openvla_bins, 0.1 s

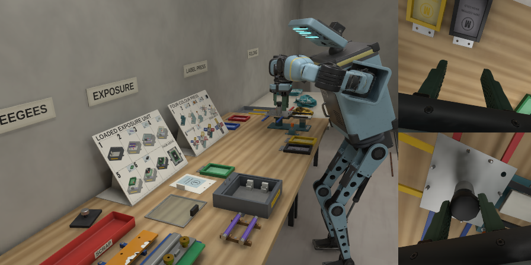R 499 -183 1938, 6 95 31, 99 -9 7, 41. L 429 -128 1551, 7 95 31, -41 31 -86, 52. Base. Camera 609, -6 -95 -31

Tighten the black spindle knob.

128 128 128 128 128 128 78 128 128 128 128 128 128 121 128 128 128
